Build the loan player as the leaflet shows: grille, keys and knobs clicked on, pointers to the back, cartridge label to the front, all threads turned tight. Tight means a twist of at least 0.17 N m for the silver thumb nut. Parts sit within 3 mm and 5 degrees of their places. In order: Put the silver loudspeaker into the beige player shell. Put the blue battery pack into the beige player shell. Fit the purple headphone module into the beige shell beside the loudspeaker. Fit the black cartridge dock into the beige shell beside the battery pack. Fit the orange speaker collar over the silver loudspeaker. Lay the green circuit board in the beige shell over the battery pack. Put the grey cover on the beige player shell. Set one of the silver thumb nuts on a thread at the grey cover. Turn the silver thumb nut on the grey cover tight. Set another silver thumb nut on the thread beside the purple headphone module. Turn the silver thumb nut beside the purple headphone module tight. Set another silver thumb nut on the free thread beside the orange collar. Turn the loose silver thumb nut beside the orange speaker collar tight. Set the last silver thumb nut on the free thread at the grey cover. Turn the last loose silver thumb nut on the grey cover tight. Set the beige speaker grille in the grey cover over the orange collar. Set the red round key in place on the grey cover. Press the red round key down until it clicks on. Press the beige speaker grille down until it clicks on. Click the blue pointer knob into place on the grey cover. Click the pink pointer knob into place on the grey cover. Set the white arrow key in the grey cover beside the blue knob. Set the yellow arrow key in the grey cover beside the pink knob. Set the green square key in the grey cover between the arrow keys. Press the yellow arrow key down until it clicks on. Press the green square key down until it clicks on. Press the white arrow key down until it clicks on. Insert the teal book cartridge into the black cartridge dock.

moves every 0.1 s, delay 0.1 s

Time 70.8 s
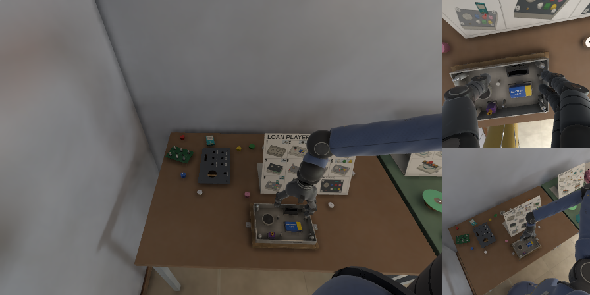C548 R573708356501600504597499476118t500427681i515568683m485568683e665570329

Rt500487496i500516496m500516496
Rt500494498
hold
R500498499t500504500i500497500m500497500
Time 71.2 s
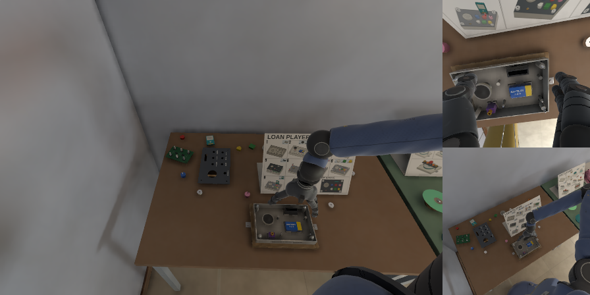C548 R573708356502600504597499476152t500408677i515589678m485589678e665570329

R504498498500501500500t500513500i500489500m500488500
R510497496500504500500i500489500
R520496494500507500500t500510499i500490499m500490499
R530495492500510500500t500507499i500490499m500490499
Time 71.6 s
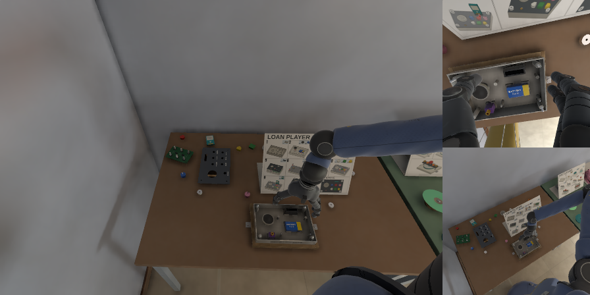C548 R576708355502600503596499473136t500420677i515578679m485578679e667570327

R541495491500513500500t500507500i500489500m500489500
R548494492500515501500t500506500i500488500m500488500
R550493494500516501500t500507500i500488500m500488500
R551493496500517500500t500507500i500489500m500488500
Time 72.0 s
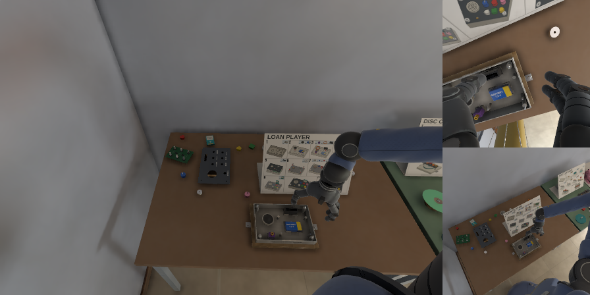C548 R592706353501600503590500457116t500427677i515567678m485566678e677566311

R551494498500517500500t500508500i500488500m500488500
R551494501500516500500t500509500i500488500m500488500
R551494504500516500500t500509500i500488496m500488495
R550494507500517500500t500509500i500488490m500488489
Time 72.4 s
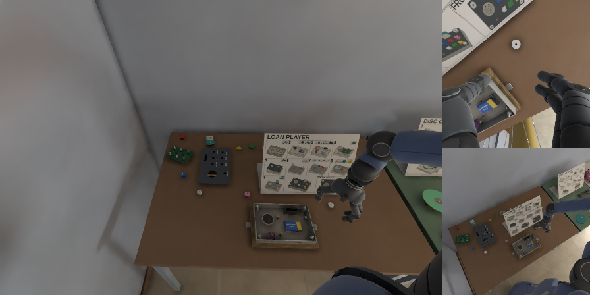C548 R616704353501600502575501434089t500438677i515550678m485549678e685561292

R550494510500517500500t500509500i500493492m500494492
R549494513500516500500t500509500i500495492m500496493
R548495517500516500500t500512493
R546495522500516500500t500512488
